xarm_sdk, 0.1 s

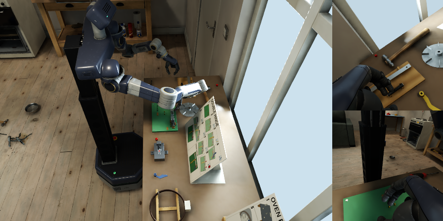R 407 -173 976, -39 -31 -87, -69 72 5, 27, tips 16 25 124, 24 67 125, 7 67 125, -10 40 66, -22 39 59. L 458 154 996, -1 -18 -98, -98 20 -2, 24, tips 15 -27 124, 24 -66 125, 6 -67 124, -10 -41 66, -22 -39 59. Base. Camera 218 -1193 2077, 10 67 -74, 99 -14 0
right.set_servo_cartesian([407.4, -173.1, 975.7, 176.7, -29.7, -134.8])
right.set_gripper_position(241)
right.move_thumb(15.5, 25.1, 123.9)
right.move_index(23.9, 67.4, 125.4)
right.move_middle(6.5, 67.4, 124.7)
right.move_ring(-9.7, 40.1, 66.1)
right.move_little(-21.6, 39.0, 59.2)
left.set_servo_cartesian([458.2, 154.4, 996.4, -178.7, -10.2, -101.7])
left.set_gripper_position(216)
left.move_thumb(15.4, -26.9, 123.5)
left.move_index(23.6, -66.0, 124.7)
left.move_middle(6.0, -66.7, 124.4)
left.move_ring(-9.8, -40.6, 65.6)
left.move_little(-21.6, -39.5, 59.4)
base.move(0.0, 0.0, 0.0)

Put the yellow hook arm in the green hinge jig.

right.set_servo_cartesian([406.4, -187.4, 980.4, 176.9, -31.6, -143.5])
right.set_gripper_position(237)
right.move_thumb(15.4, 25.6, 123.9)
right.move_index(23.8, 67.1, 125.0)
right.move_middle(6.5, 67.5, 124.7)
right.move_ring(-9.8, 39.7, 65.6)
right.move_little(-21.4, 39.0, 59.3)
left.set_servo_cartesian([452.7, 112.4, 966.8, -179.4, -8.7, -108.0])
left.set_gripper_position(245)
left.move_thumb(15.2, -25.3, 123.5)
left.move_index(23.6, -68.3, 125.3)
left.move_middle(6.0, -68.2, 125.0)
left.move_ring(-9.8, -40.8, 66.0)
left.move_little(-21.4, -39.6, 59.6)
base.move(0.0, 0.1, 0.0)
